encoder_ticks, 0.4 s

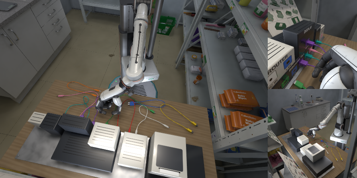R joints 19 -3 124 -71 52 121, 529 -299 70, 46 -15 -88, -29 -96 1, 13, tips 24 42 154, 24 91 156, 9 62 105, -14 57 94, -30 55 85. Torso joints 343. Base. Camera 866 -269 810, -54 18 -82, 23 97 5
2264,2015,3462,1237,2640,3429,13,24,42,154,24,91,156,9,62,105,-14,57,94,-30,55,85,343,0,0,2048

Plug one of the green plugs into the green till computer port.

2261,2016,3471,1219,2636,3458,14,24,42,154,24,91,157,9,62,105,-14,58,94,-29,55,85,343,0,0,2048
